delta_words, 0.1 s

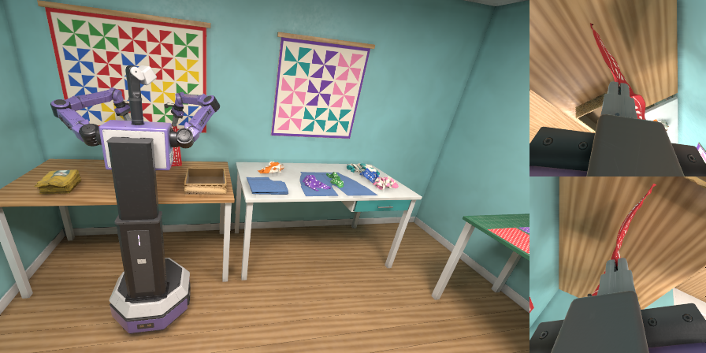R -642 458 1917, -31 94 11, 65 30 -70, 3. L -944 461 1854, 25 94 22, 34 -30 89, 1. Base. Camera 881, 4 39 92, 100 -9 0

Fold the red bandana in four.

R left 1 up 1 near 3 tipaway 0 open 3 L left 2 up 1 near 3 tipaway 0 close 1 B468500500
